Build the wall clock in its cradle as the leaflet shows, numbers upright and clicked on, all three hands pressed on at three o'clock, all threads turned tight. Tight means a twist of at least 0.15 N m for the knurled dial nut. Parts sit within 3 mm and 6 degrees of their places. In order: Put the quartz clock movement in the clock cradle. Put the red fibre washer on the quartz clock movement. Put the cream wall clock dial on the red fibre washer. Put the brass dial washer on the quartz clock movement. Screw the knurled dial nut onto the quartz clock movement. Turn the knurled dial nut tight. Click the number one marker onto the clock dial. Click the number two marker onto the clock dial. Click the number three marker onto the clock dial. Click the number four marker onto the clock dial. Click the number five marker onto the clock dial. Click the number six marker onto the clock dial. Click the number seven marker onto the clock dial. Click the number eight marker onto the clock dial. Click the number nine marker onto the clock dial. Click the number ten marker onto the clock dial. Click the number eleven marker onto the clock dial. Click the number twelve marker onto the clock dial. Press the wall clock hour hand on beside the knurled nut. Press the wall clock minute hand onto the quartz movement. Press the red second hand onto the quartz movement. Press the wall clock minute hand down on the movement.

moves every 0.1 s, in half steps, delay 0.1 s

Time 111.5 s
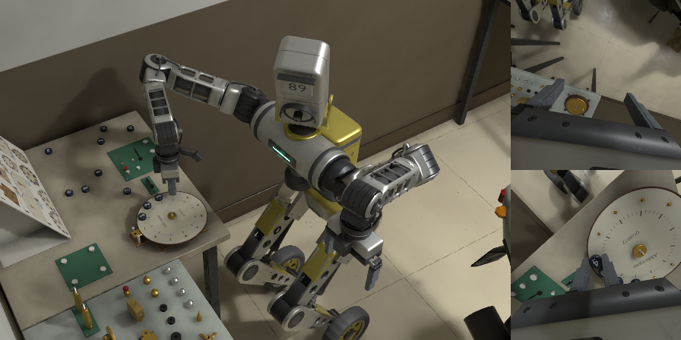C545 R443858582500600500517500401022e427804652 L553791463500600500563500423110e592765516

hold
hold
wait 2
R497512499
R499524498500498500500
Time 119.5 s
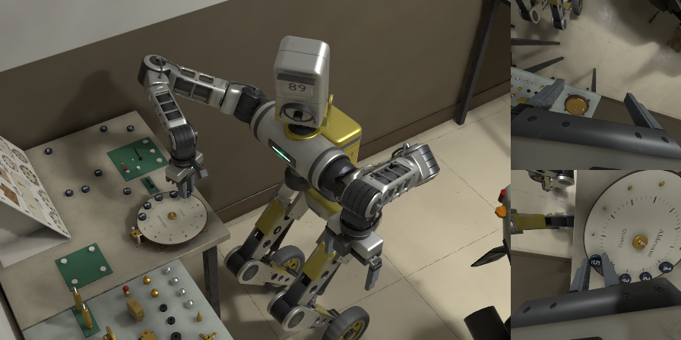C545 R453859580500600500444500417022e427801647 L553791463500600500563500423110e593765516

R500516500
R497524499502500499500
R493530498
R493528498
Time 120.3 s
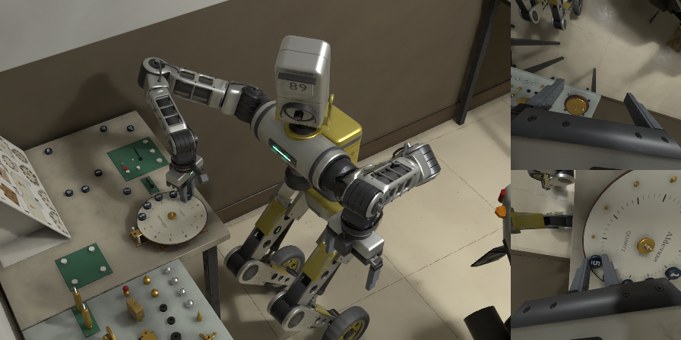C545 R453863580500600501444501417022e426803646 L553791463500600500563500423110e593765516

hold
R499498498498500501500
R499498498
R499498498498500501510
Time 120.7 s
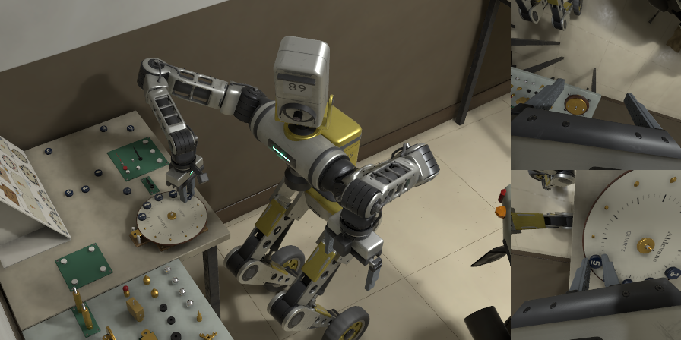C545 R453863580500600500444501417022e426803646 L553791463500600500563500423110e592765516

hold
hold
hold
R500498500
R500484500500502500500
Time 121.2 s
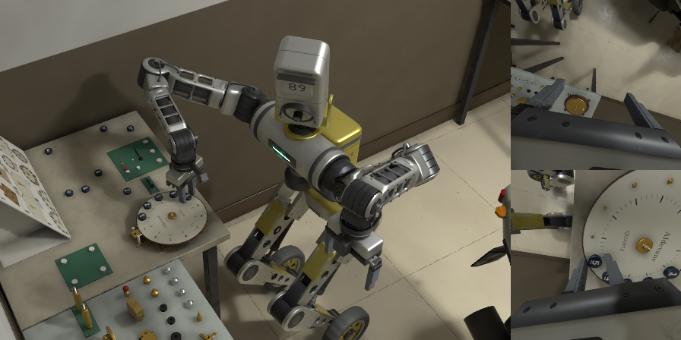C545 R453863580500600500444500417032e426803646 L553791463500600500563500423110e592765516

R495470504499508498500
R465462516497530497500
R434462531494552494503e512502568
R409472543490566491500e517514587
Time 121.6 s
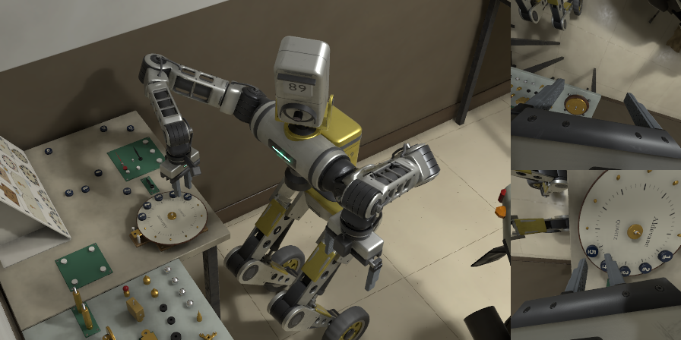C545 R448856582502600498432500426032e427802650 L553791463500600500563500423110e593765516

R396486548489572491500
R388496550487574494500
R388500550488574496500
R388502550487574498500
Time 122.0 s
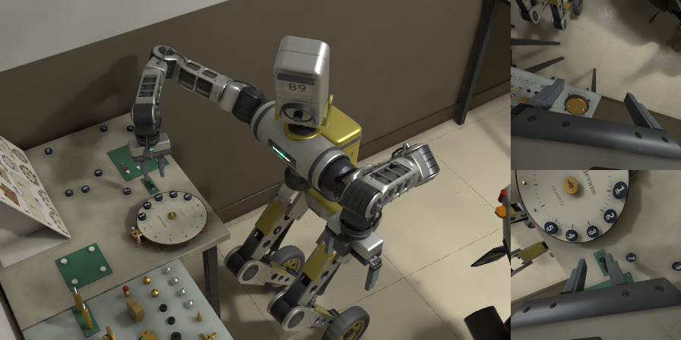C545 R426853592504599487404500471035e431807668 L553791463500600500563500423110e593765516

R386500549487574500500
R384500550486574503500
R382500550487574504500
R382500552487574506500e510504516
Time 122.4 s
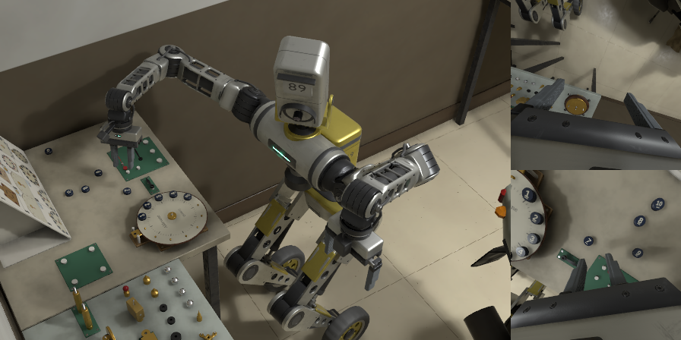C545 R401853602495597477403501525035e435813678 L553791463500600500563500423110e593765516

R382498552488574508500
R382496552489574512500
R381498555491574511500
R381498555494574513500
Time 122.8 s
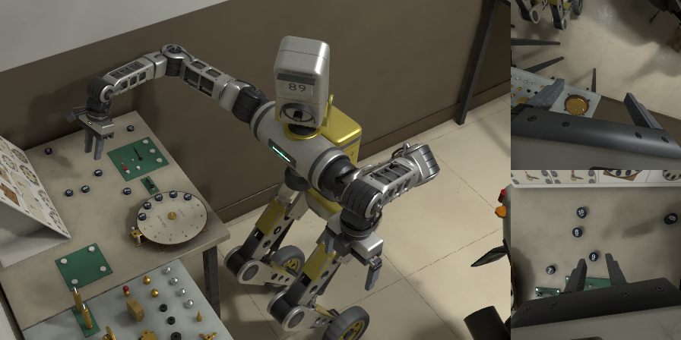C545 R376853614476594477431501572035e436814681 L553791463500600500563500423110e593765516

R382498557494574515500
R382502557495574516500
R386510555497572516500e474486448
R398528549501570515500e473490437
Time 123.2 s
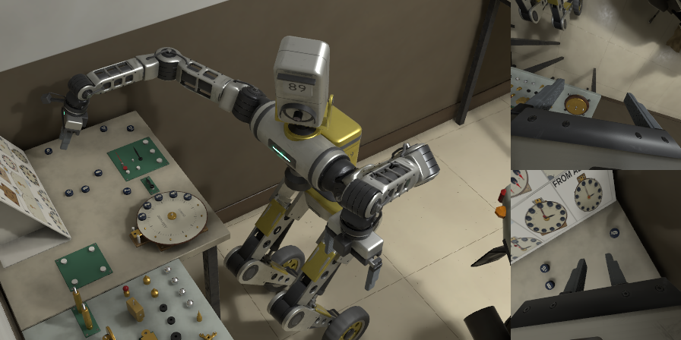C545 R351854627458590491479501598035e433813675 L553791463500600500563500423110e593765516

R417542541501562515500
R451548525501542510500
R481538506502522506500
R497520497501508504500
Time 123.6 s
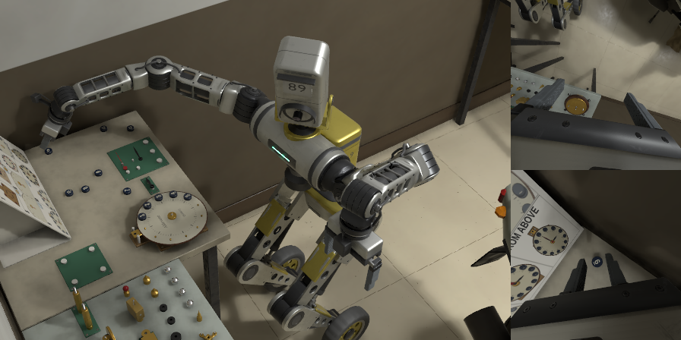C545 R337862635452587509518500598035e428813664 L553791463500600500563500423110e593765516

hold
hold
hold
R499512498500502500500
R502522499500506500500
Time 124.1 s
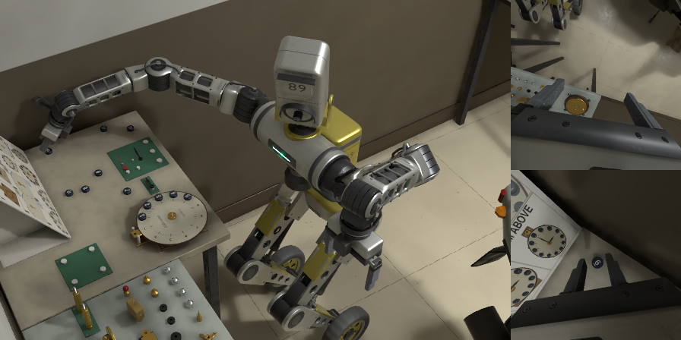C545 R337864634451587510520500598035e427814663 L553791463500600500563500423110e592765516

R502528499500506500500
R500524500
R500514500
R500504500500500500465
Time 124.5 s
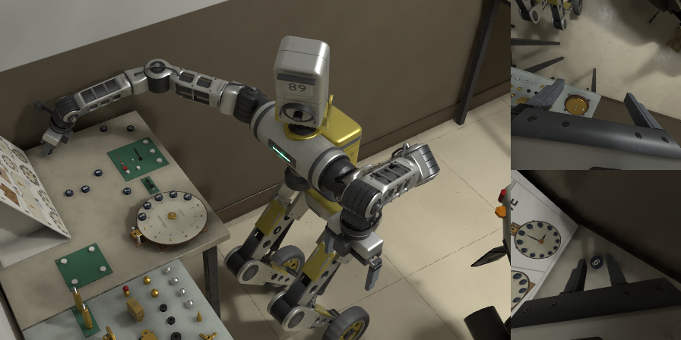C545 R337869634451586511523500597035e427816662 L553791463500600500563500423110e592765516

hold
hold
hold
R500498500
R499484498500498500500
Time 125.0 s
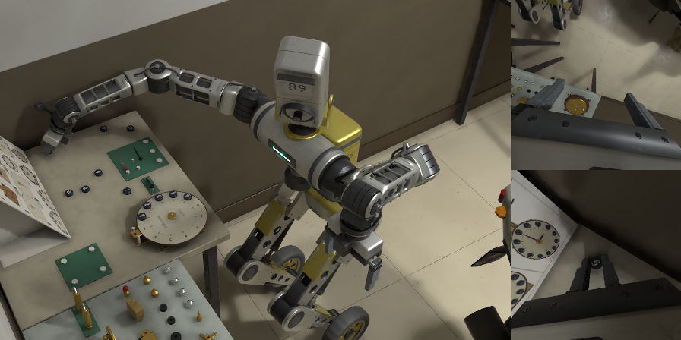C545 R337869634451586511523500597022e427816662 L553791463500600500563500423110e592765516

R505462496500492500500
R525436485500478500500
R547420471500462500500
R578434455500452500500
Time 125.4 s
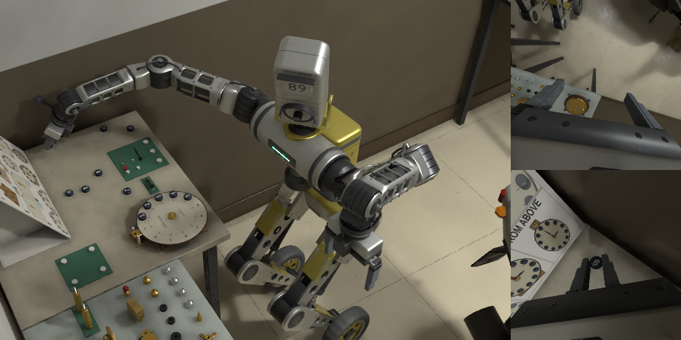C545 R340860632450586506512500599022e428814665 L553791463500600500563500423110e592765516

R603460442499448498500
R616484438499446498500
R621496434499446498500
R623502433501446497500e529512543
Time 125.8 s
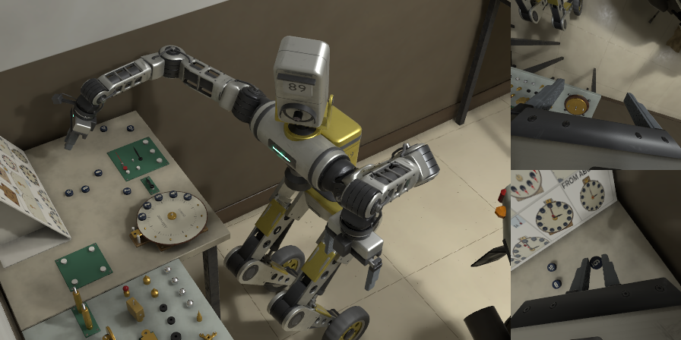C545 R365852618452586484469500595022e437816682 L553791463500600500563500423110e592765516

R623502433501446497500
R623502433499446498500
R626502435499446498500
R626502435499446498500
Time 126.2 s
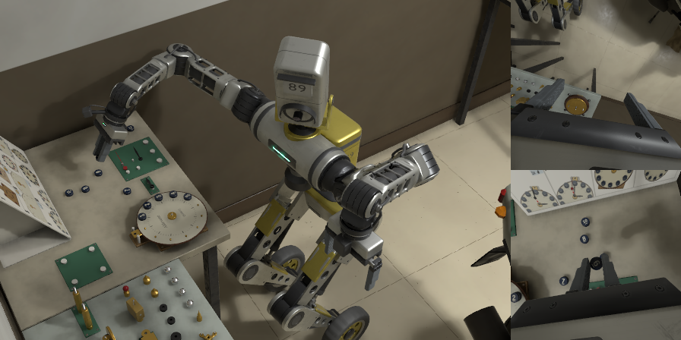C545 R391852605461586468435499576022e441818688 L553791463500600500563500423110e592765516

R626502435499446498500
R626502436499446498500
R628502436499444498500
R628502436499444498500e484478478
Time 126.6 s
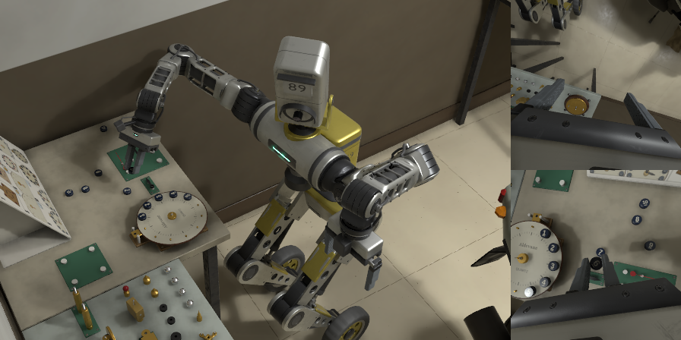C545 R415852593474586457413499550022e441818687 L553791463500600500563500423110e592765516

R626502436499446498500e480464465
R627502438499446498500e474464454
R628504440501446497500e469462439
R622512442501448497500
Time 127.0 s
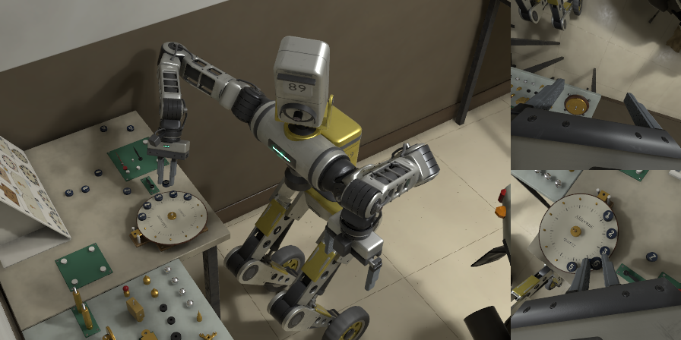C545 R441852581493587450401499512022e436812681 L553791463500600500563500423110e592765516

R611518448499452498500
R575528466499466498500
R537532483499482498500
R513522494
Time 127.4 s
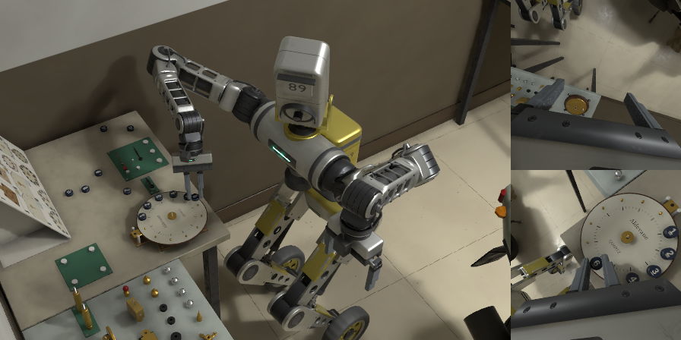C545 R461856572508587451401499483022e430806667 L553791463500600500563500423110e592765516

hold
hold
hold
R499508498
R501514497
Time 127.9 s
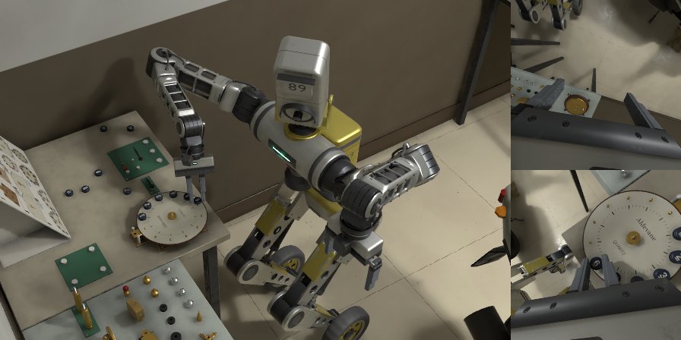C545 R462858572509587451402500482022e430807665 L553791463500600500563500423110e592765516

R501516497
R500516500
R494524502502502499500
R488536502504502499500
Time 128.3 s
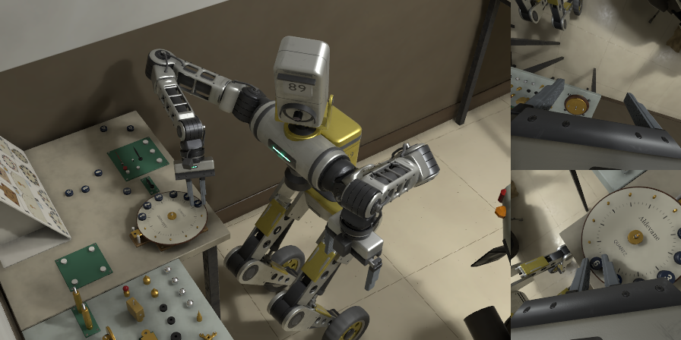C545 R462861571509587451402500482022e429808665 L553791463500600500563500423110e592765516

R488532502504502501500
R490528501
R494514500504502501500
R497502499e499488492
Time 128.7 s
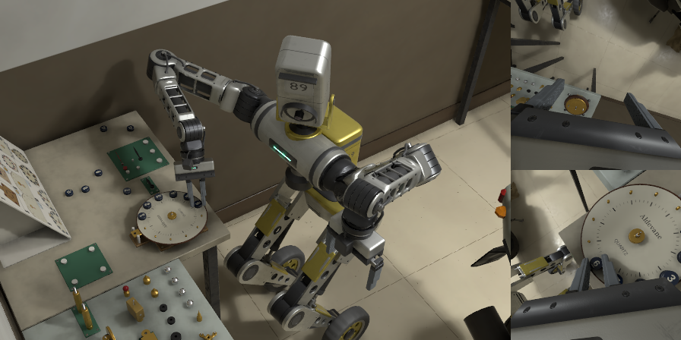C545 R462862571509586450402500482022e429809665 L554791463499600500563500423110e593765516

R499500498502502499500
R499500498
hold
hold
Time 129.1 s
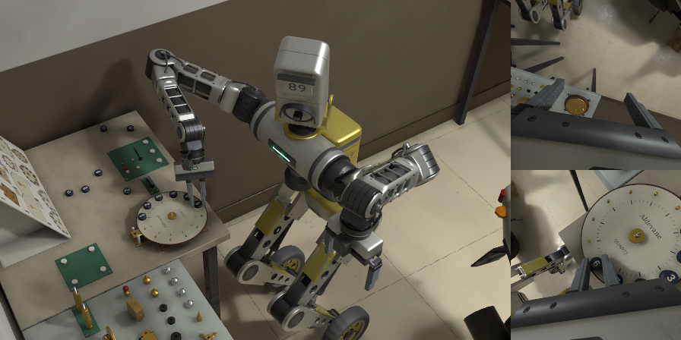C545 R462862571509587451402500482022e429808664 L553791463500600500563500423110e592765516

R498500501500500500510
hold
hold
hold
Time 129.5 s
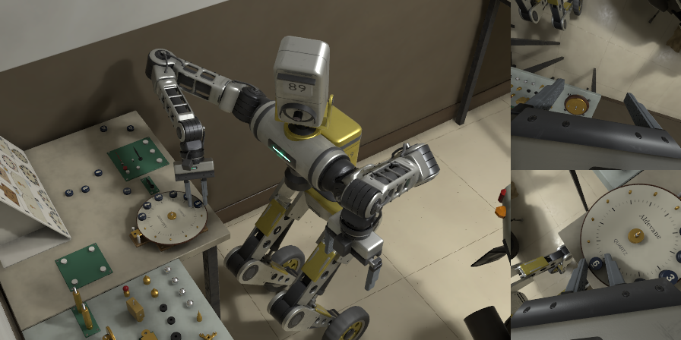C545 R461862571509587451402500482032e429808665 L553791463500600500563500423110e592765516

R500498500
R500484500
R494470502503502501500
R464462512511506503500
R432464525520508504500
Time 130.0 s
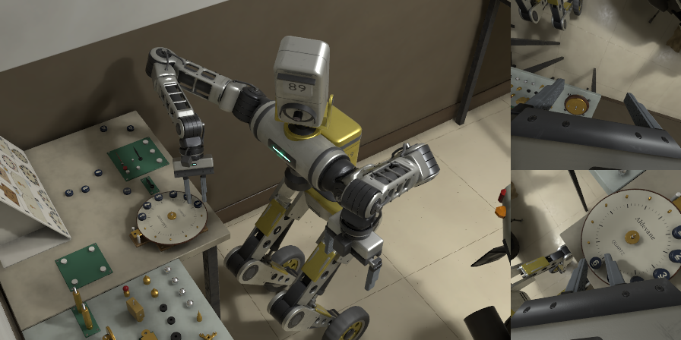C545 R460858572508588452401500483032e430806665 L553791463500600500563500423110e592765516

R404474534524510502500
R389488541528512503503
R384498543530514502500e501496504
R384504543530514502500e499490492
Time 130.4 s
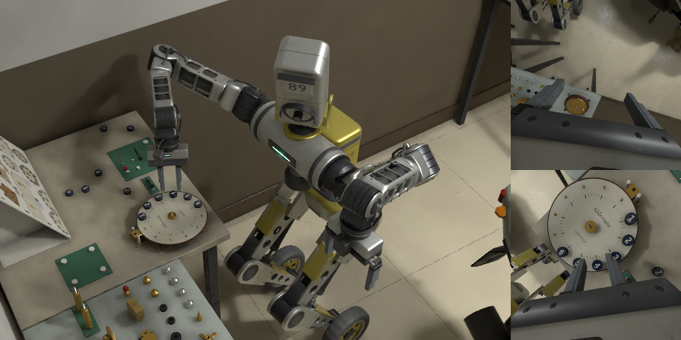C545 R439853579503595469400500491035e431806668 L553791463500600500563500423110e593765516

R384508543528514503500
R386514543528514501500
R399534538528512501500
R418550532526510502500
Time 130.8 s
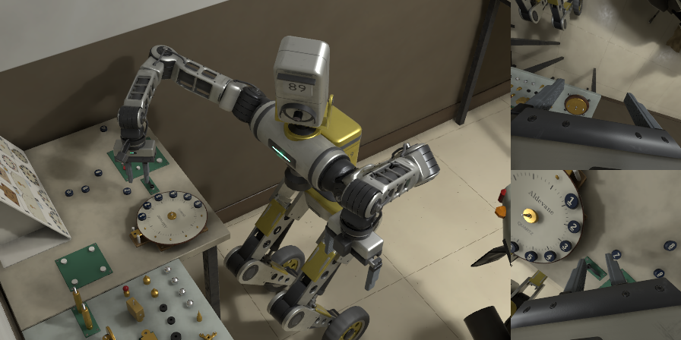C545 R415855588501599489400501502035e430805666 L553791463500600500563500423110e593765516

R452550520518508502500
R482540508509504501500
R496524501504502501500
hold
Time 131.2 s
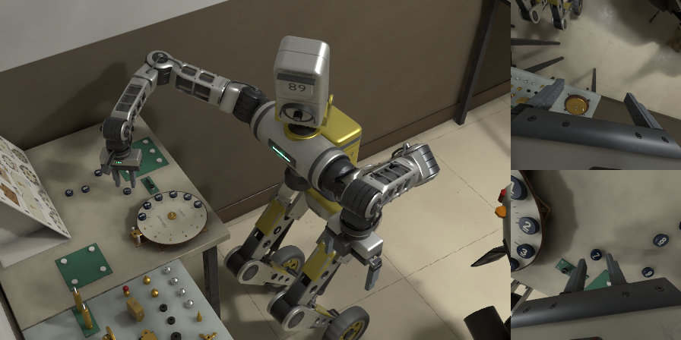C545 R407864592500600500400500506035e428807661 L553791463500600500563500423110e593765516

hold
hold
R500512500500498500500
R500522500500496500500
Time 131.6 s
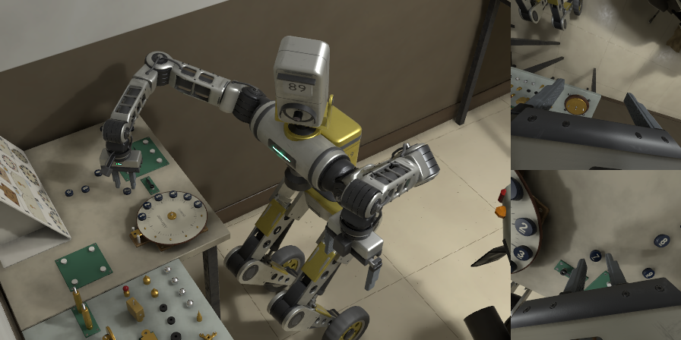C545 R406865592500600500400500506035e428807660 L553791463500600500563500423110e593765516

R500526500
R500524500e500500500
R500516500
R500504500498500501465
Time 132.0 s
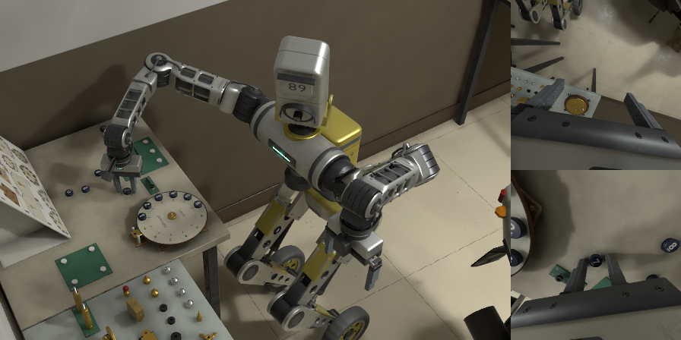C545 R406870592500600500400500505035e427808660 L553791463500600500563500423110e592765516

hold
R500500500500500500500
hold
R500498500
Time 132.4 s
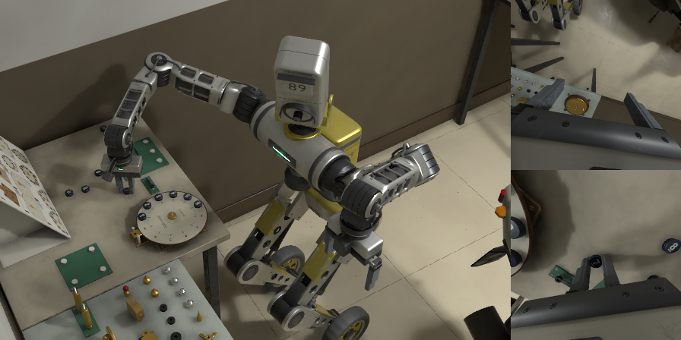C545 R406870592500600500400500505022e428808660 L553791463500600500563500423110e592765516

R500484500
R502468499
R515444493500496500500
R532428483500492500500
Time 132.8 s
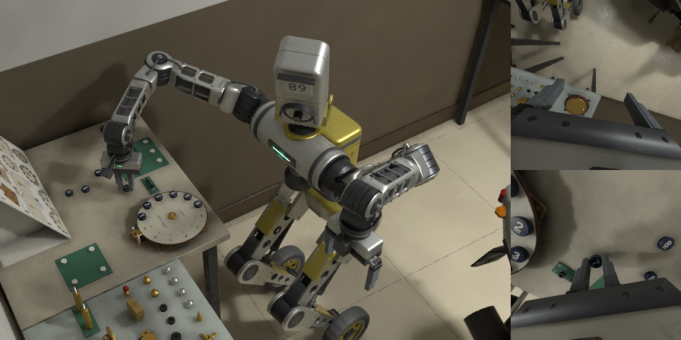C545 R407866591500600500400500504022e428807660 L553791463500600500563500423110e592765516

R561434467500490500500
R586452454500490500500
R601474449502490499500e501468460
R604490446500490500500e501468451
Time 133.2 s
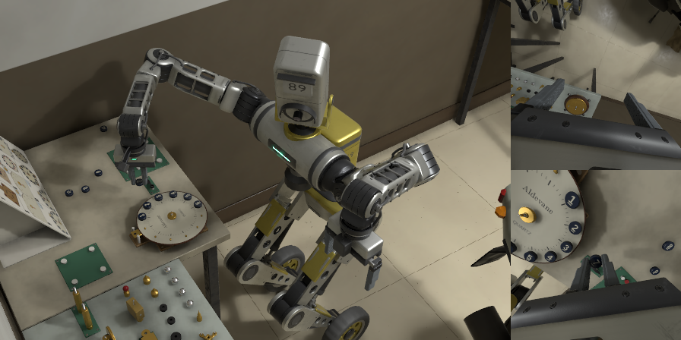C545 R421853584499600500400499497022e428802657 L553791463500600500563500423110e593765516

R606500445499488498500e500472445
R606500445499488498500
R606502445499490498500
R604504446499490498500
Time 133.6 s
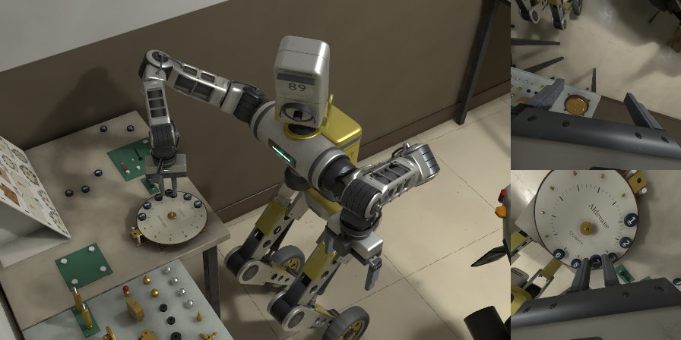C545 R447853571500600500401500488022e429794641 L553791463500600500563500423110e593765516

R597512450499490498500
R585520457500492500500e516484427
R554526471500494500500
R521528489
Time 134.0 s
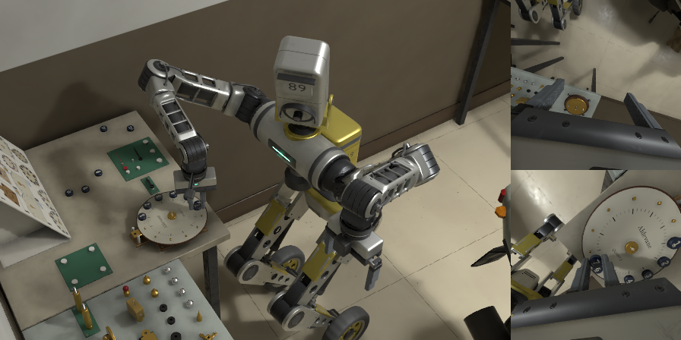C545 R464856563499600501402500482022e431791628 L553791463500600500563500423110e593765516

R504520499
hold
hold
R498506501
R500512500
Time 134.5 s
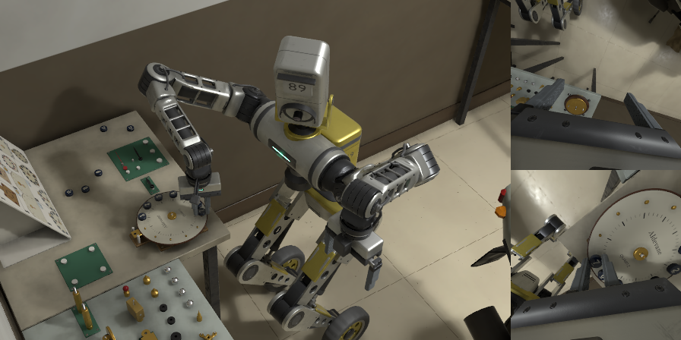C545 R465859562500600500402500482022e432792625 L553791463500600500563500423110e593765516

R500516500
R499516498
R496524499
R493530498
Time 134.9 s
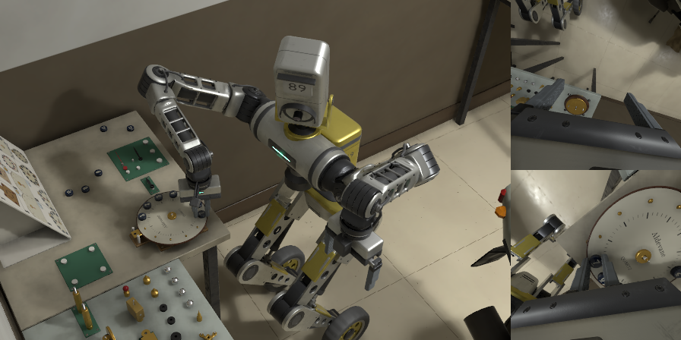C545 R465862562500600500402500482022e431794624 L553791463500600500563500423110e593765516

R491530499
R491526499
R496510499
R498500501
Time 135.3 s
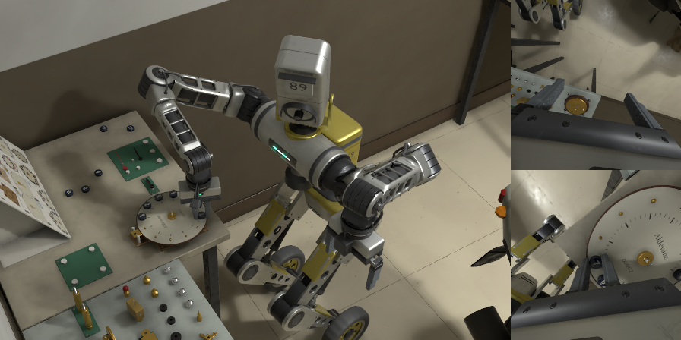C545 R465863562500600500402500481022e431794624 L554791463500600500563500423110e593765516

R500496500
hold
hold
hold
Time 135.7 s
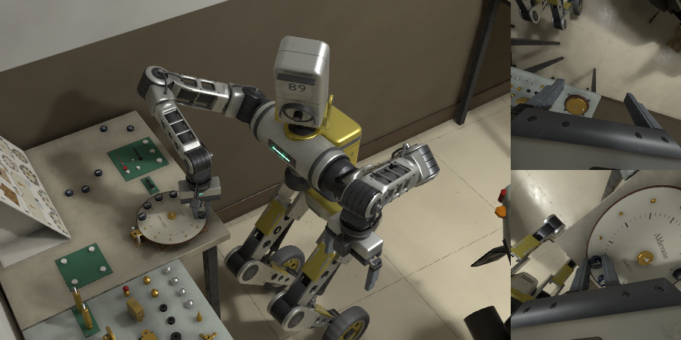C545 R465863562500600500402500482022e431794624 L553791463500600500563500423110e592765516

R500498500498500501510
hold
hold
hold
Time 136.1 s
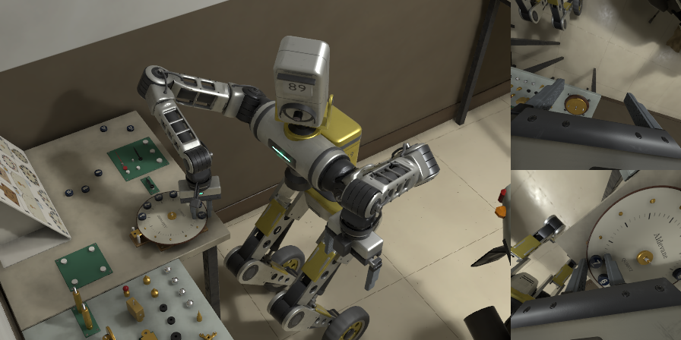C545 R465863562500600499402500482032e431794624 L553791463500600500563500423110e592765516

R498498501
R498482501500502500500
R491466503500504500500
R456460515500512500500
R415464531500520500503e493496566
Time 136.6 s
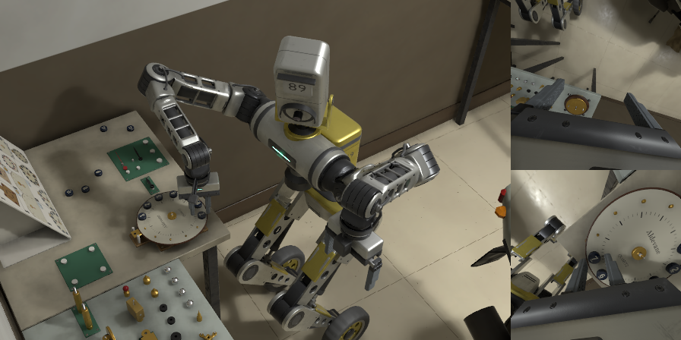C545 R463858562500600499401500484032e431793626 L553791463500600500563500423110e593765516

R389476541502524499500e490506577
R377488543500524500500e491518573
R374498545501524502500e492524564
R374500545501526502500e494522553
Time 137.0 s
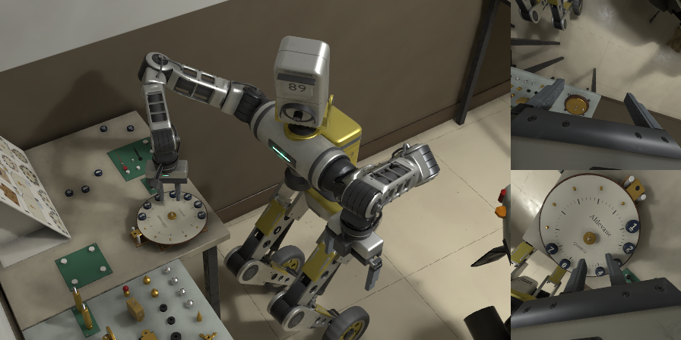C545 R436853572500600499400500504035e429796644 L553791463500600500563500423110e592765516

R374500545500526500500e495522542
R374502545500526500500e496520531
R374502545501526502500e498516518
R374502545501526502500
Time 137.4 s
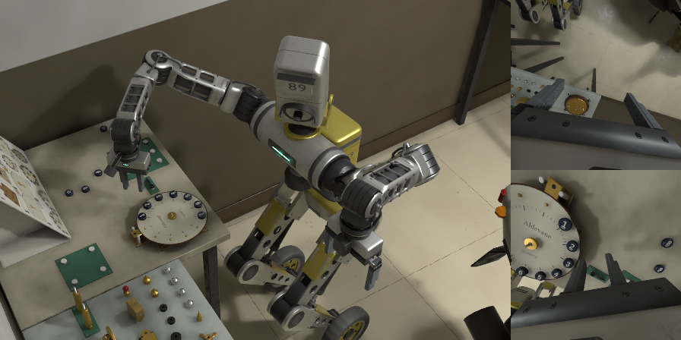C545 R412854580501600499402501521035e428799650 L553790463500600500563500423110e593765516

R376502544501526502500
R376508544501526502500
R386528538501524502500
R403546533501522502500
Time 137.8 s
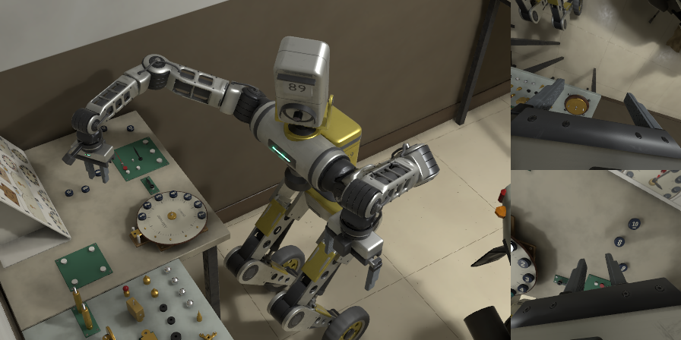C545 R386855590500600499408501539035e427803650 L553791463500600500563500423110e592765516

R439550519501514502500
R474542504501508502500
R497526497
hold
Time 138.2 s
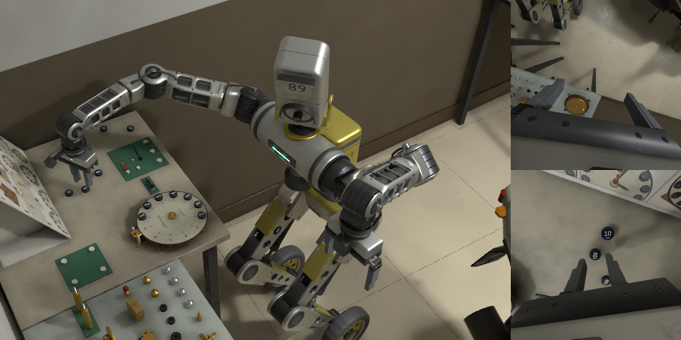C545 R375864593500600500412500548035e425808645 L553791463500600500563500423110e592765516

hold
hold
hold
R499510498500504500500
R500522500500508500500
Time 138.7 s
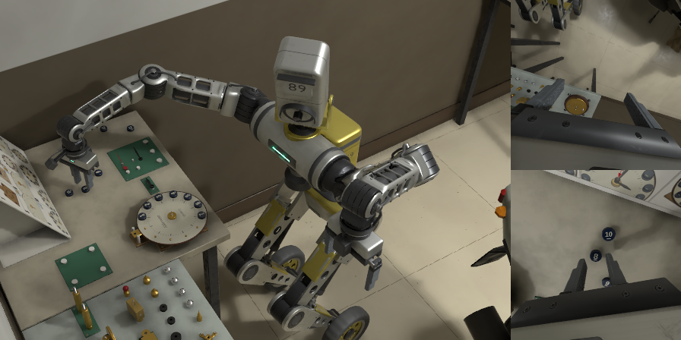C545 R375865593500600500412500548035e425808646 L553791463500600500563500423110e592765516

R498528501
R500524500
R500514500
R500504500500500500465
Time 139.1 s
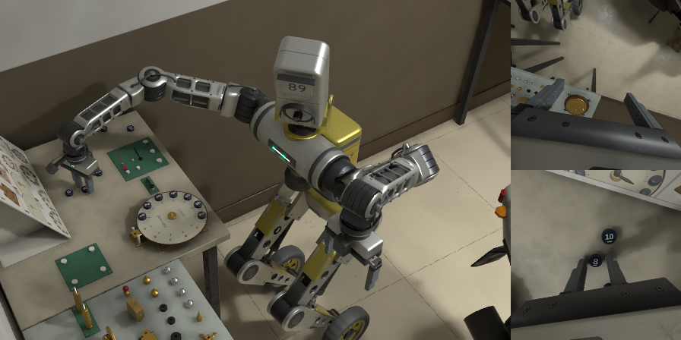C545 R375870593500600500414500551035e424810645 L553791463500600500563500423110e592765516

hold
hold
hold
R500498500
R500484500
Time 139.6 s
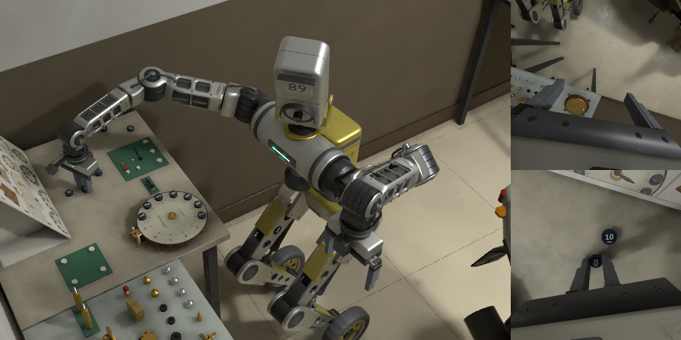C545 R375870593500600500414500551022e424810646 L553791463500600500563500423110e592765516

R503466497
R520440489e507468502
R540424480500502500500e511458507
R569432466e510464511
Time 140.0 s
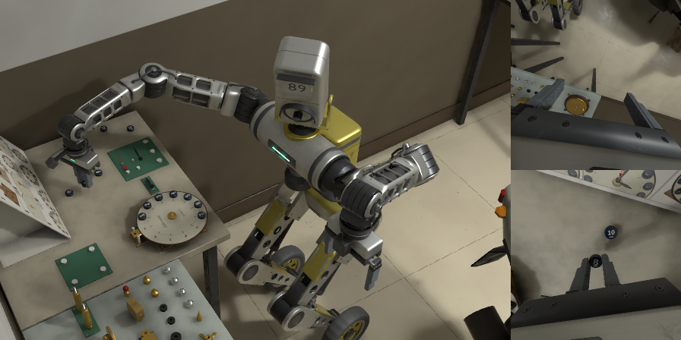C545 R378861592500600500414500551022e425807646 L553790463500600500563500423110e592765516

R595458455e511470515
R607480449499502498500
R612492445499504498500
R612500445
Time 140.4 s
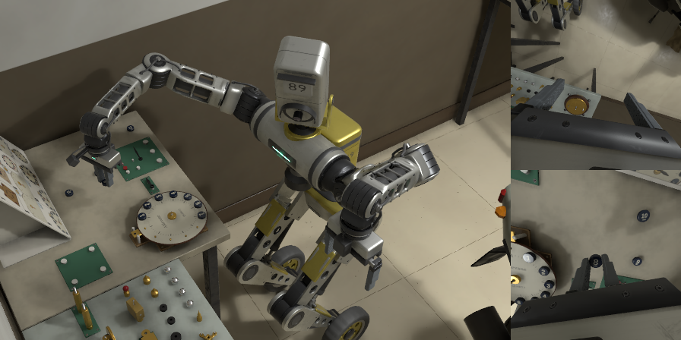C545 R398853582499600500415500552022e427800648 L553791463500600500563500423110e592765516

R614500445
R612500445499502498500
R612500445e509474457
R612500445500502500500
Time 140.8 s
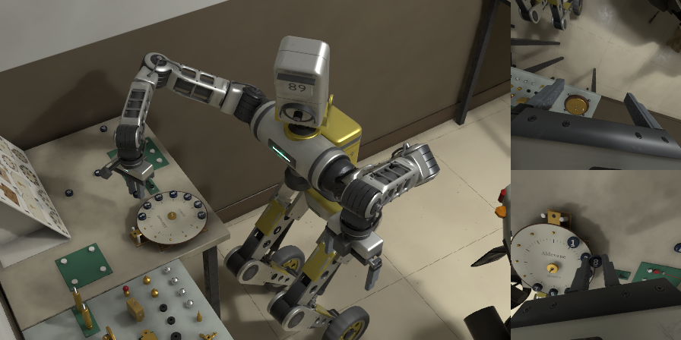C545 R422853571500600500416500554022e428797644 L553791463500600500563500423110e592765516

R612500445500502500500
R612502445499504498500
R611504446
R605510448
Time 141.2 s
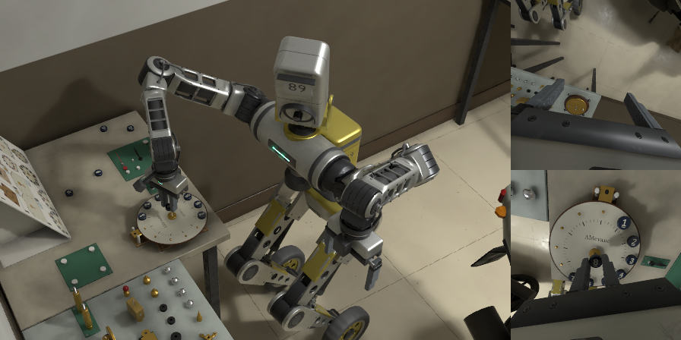C545 R446853559500600500417500556022e431791632 L553791463500600500563500423110e592765516

R592518454500502500500e525484430
R558528472
R526530489
R506520498
